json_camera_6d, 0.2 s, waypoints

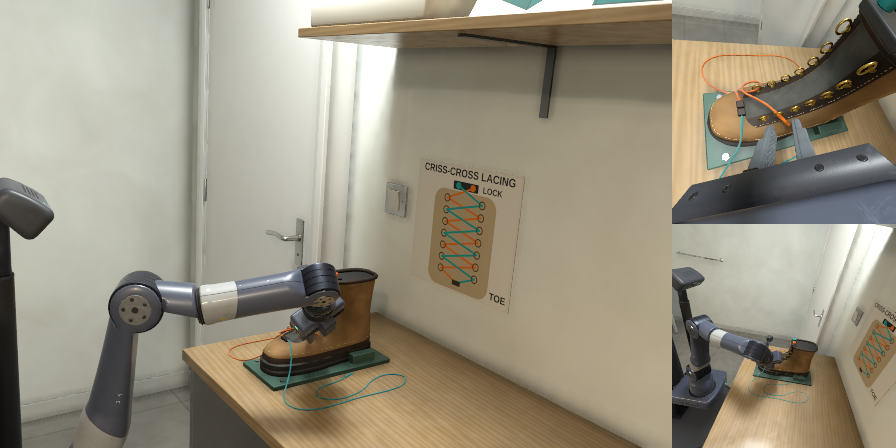R -45 241 1410, -7 56 83, 77 -50 40, 25. Base. Camera 642, 6 -98 -21
{"arm": {"position": [-0.045, 0.241, 1.410], "rotation": [-0.637, -0.662, 0.395, 0.768, -0.502, 0.399], "gripper": 0.025}, "base": [0.000, 0.000, 0.000]}

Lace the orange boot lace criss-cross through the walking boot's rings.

{"arm": {"position": [-0.045, 0.246, 1.417], "rotation": [-0.625, -0.715, 0.313, 0.770, -0.499, 0.398], "gripper": 0.025}, "base": [0.000, 0.000, 0.000]}
